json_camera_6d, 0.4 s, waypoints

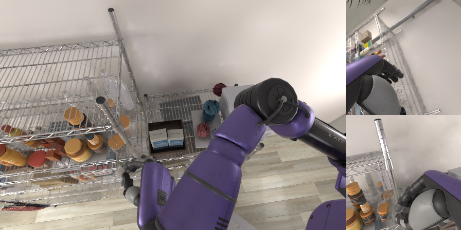R -164 212 620, -63 6 78, 38 -85 37, 0, tips 26 67 217, 41 93 219, 11 93 218, -18 75 98, -39 73 89. L -329 213 256, 27 -83 49, 94 12 -32, 168, tips 26 19 216, 37 -182 218, 7 -183 219, -22 -184 213, -49 -181 180. Camera 936, -2 -52 -85
{"right": {"position": [-0.164, 0.212, 0.620], "rotation": [-0.679, -0.530, -0.507, 0.384, -0.846, 0.370], "gripper": 0.000, "thumb": [0.026, 0.067, 0.217], "index": [0.041, 0.093, 0.219], "middle": [0.011, 0.093, 0.218], "ring": [-0.018, 0.075, 0.098], "little": [-0.039, 0.073, 0.089]}, "left": {"position": [-0.329, 0.213, 0.256], "rotation": [-0.209, -0.543, -0.814, 0.940, 0.117, -0.319], "gripper": 0.168, "thumb": [0.026, 0.019, 0.216], "index": [0.037, -0.182, 0.218], "middle": [0.007, -0.183, 0.219], "ring": [-0.022, -0.184, 0.213], "little": [-0.049, -0.181, 0.180]}}

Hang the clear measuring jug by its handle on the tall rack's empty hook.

{"right": {"position": [-0.171, 0.226, 0.638], "rotation": [-0.509, -0.634, -0.581, 0.428, -0.773, 0.468], "gripper": 0.000, "thumb": [0.029, 0.098, 0.205], "index": [0.037, 0.078, 0.213], "middle": [0.010, 0.080, 0.212], "ring": [-0.018, 0.074, 0.098], "little": [-0.038, 0.073, 0.090]}, "left": {"position": [-0.329, 0.212, 0.256], "rotation": [-0.207, -0.542, -0.815, 0.940, 0.119, -0.319], "gripper": 0.168, "thumb": [0.026, 0.019, 0.216], "index": [0.037, -0.182, 0.218], "middle": [0.007, -0.183, 0.219], "ring": [-0.022, -0.184, 0.213], "little": [-0.049, -0.181, 0.180]}}
